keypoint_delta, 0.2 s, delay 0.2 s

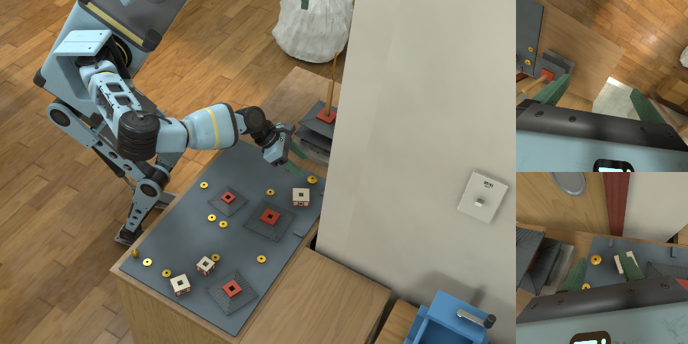R 148 1278 1149, 72 69 -11, -15 0 -99, 57. L 172 1014 1580, 0 100 0, 29 0 96, 110. Base. Camera 2143, 2 75 66, 100 -2 0

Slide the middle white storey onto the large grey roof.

R499536440494499521511500519 L500499500 B500500500
